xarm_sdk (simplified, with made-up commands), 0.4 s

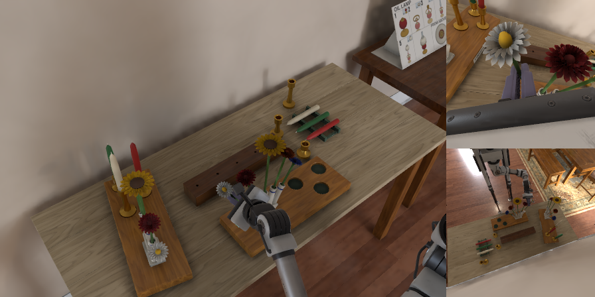R 745 225 242, 86 -13 -50, 14 -87 47, 5. Base. Camera 166 688 1202, 56 -42 -72, -61 -80 -1
arm.set_servo_cartesian([745.5, 224.8, 242.3, 137.0, -46.8, 43.5])
arm.set_gripper_position(38)
base.move(0.0, 0.0, 0.0)

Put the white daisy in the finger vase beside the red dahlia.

arm.set_servo_cartesian([751.2, 218.9, 220.7, 136.3, -47.3, 43.5])
arm.set_gripper_position(49)
